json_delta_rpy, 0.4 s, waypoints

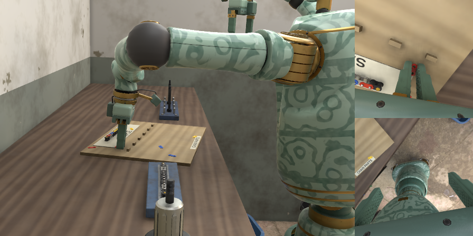R 394 -118 1171, 0 0 -100, 0 -100 0, 110. L 508 327 872, 7 4 -100, -59 81 -1, 10. Camera -229 1091 1205, 57 -79 -23, -81 -59 5

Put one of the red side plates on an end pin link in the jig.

{"right": {"position": {"x": 0.1, "y": 0.3, "z": 0.1}, "rotation": {"roll": 0.0, "pitch": 0.0, "yaw": -0.7}}, "left": {"position": {"x": 2.0, "y": 1.3, "z": -1.5}, "rotation": {"roll": -5.5, "pitch": 7.6, "yaw": -0.4}, "grip": 0.08}}
